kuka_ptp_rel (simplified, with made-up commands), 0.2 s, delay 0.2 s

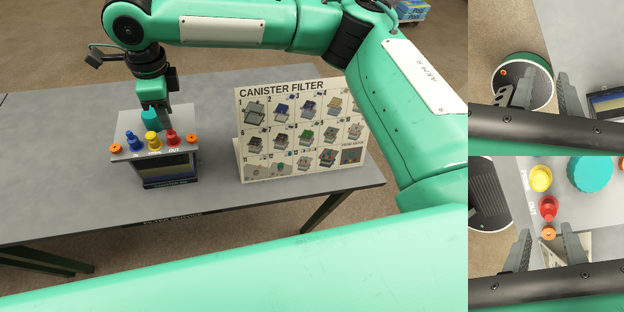R joints 93 10 -83 97 94 -97 0, 503 71 278, 0 0 -100, 100 -3 0, 38. L joints 112 92 -94 119 -82 106 -90, 401 504 317, -1 0 -100, 88 -48 -1, 28. Torso joints 664. Base. Camera 125 -10 643, 55 -11 -83, -19 -98 0

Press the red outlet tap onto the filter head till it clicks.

R: PTP_REL {A1 0.19, A2 6.25, A3 1.91, A4 8.17, A5 2.17, A6 -1.17, A7 2.27}
L: PTP_REL {A1 -0.04, A2 0.08, A3 -0.06, A4 -0.09, A5 -0.06, A6 -0.07, A7 -0.17}
